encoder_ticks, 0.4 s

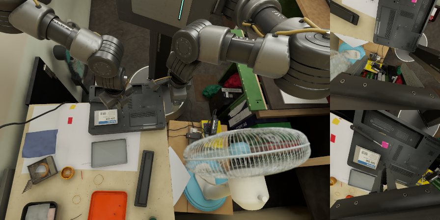R joints 104 5 -110 108 -68 7 131, 448 -41 861, 1 0 -100, -88 48 -1, 10. L joints 115 21 -107 137 -68 10 139, 371 148 928, 0 -1 -100, -91 -42 0, 92. Torso joints 663. Base. Camera 681 157 1529, -38 -3 -92, -32 94 10
3228,2102,798,3277,1272,2126,3541,10,3354,2291,827,3604,1280,2163,3627,92,663,0,0,2048

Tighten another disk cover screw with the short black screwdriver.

3268,2085,738,3280,1341,2147,2895,0,3353,2291,826,3605,1280,2160,3628,92,664,0,0,2048
